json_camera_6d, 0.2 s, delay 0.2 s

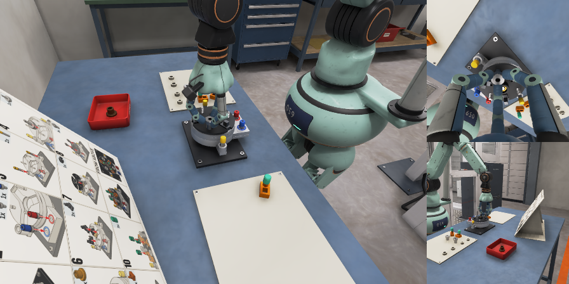R -8 -57 569, -4 73 68, -54 -59 60, 18, tips 0 -17 146, 15 8 146, -15 9 146. Base. Camera 453, 4 -73 -68
{"arm": {"position": [-0.008, -0.057, 0.569], "rotation": [-0.843, 0.338, -0.418, -0.536, -0.590, 0.604], "gripper": 0.018, "thumb": [0.000, -0.017, 0.146], "index": [0.015, 0.008, 0.146], "middle": [-0.015, 0.009, 0.146]}, "base": [0.000, 0.000, 0.000]}

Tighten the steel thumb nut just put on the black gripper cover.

{"arm": {"position": [-0.008, -0.058, 0.569], "rotation": [-0.932, -0.274, 0.237, 0.359, -0.621, 0.697], "gripper": 0.004, "thumb": [0.000, -0.002, 0.138], "index": [-0.004, -0.002, 0.134], "middle": [0.004, -0.003, 0.135]}, "base": [0.000, 0.000, 0.000]}
